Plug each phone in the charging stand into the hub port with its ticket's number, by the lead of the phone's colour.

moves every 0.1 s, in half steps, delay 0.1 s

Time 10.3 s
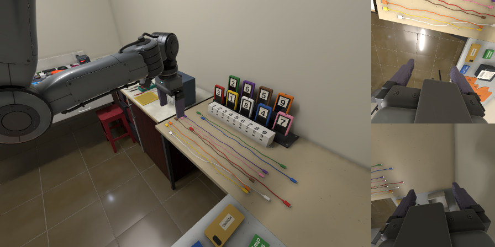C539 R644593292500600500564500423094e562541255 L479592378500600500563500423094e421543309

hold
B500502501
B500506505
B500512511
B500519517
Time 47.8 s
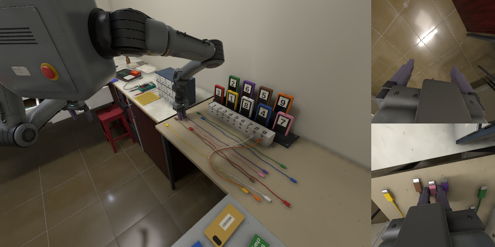C539 R480674475500600500577500563022e519561431 L329656457500600500599500483094e331606367

hold
R500500500
hold
hold
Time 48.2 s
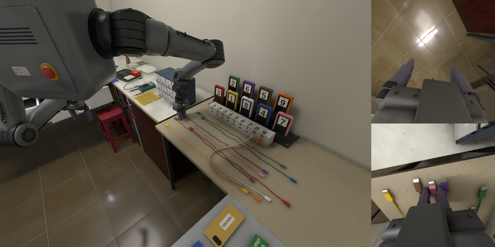C539 R480674475500600500577500563020e519560430 L329656457500600500599500483094e331607367

hold
hold
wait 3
R503492498500504500500
R510482497500510500500
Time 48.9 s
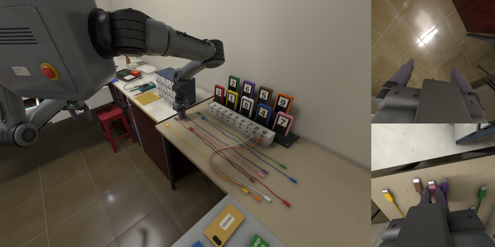C539 R479674475500600500577500563015e519560430 L329656457500600500599500483094e331607367

R521472492500516500500
R532466488499522498500
R545470478499530498500
R557478467500534500500
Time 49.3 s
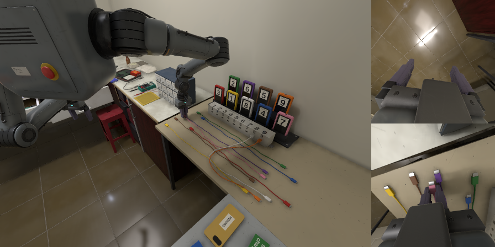C539 R485668473500600500586500551015e523557427 L329656457500600500599500483094e331607367

R566490459500536500500e539478445
R570498457500536500500e533482446
R570500457500536500500e531482442
R569500455500536500500e529482442
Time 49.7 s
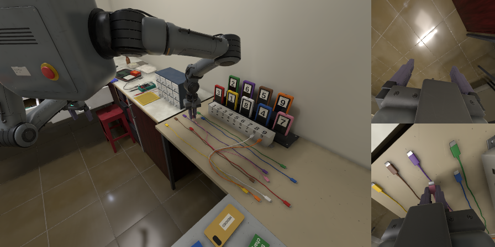C539 R499666464500600500597500526015e531553415 L329656457500600500599500483094e331607367

R571500454500536500500e525482444
R572502456500536500500
R572500456500534500500
R570500457500534500500
